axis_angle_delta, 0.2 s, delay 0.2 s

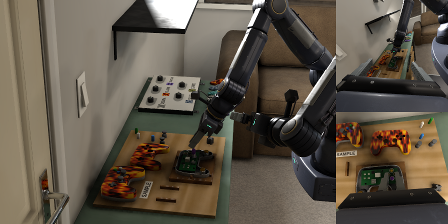R 510 32 905, 52 0 -86, -1 -100 0, 17. L 323 346 1132, 44 -86 -26, -86 -31 -40, 110. Base. Camera 358 1631 1700, 14 -91 -39, -99 -15 1

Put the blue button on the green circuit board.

right position: 5.3 -4.4 0.5; rotation: -0.02 0.05 1.00 2.8; gripper: 2.5
left position: 0.0 0.0 0.0; rotation: 0.97 -0.24 0.04 0.1
base: 0.0 0.0 0.0
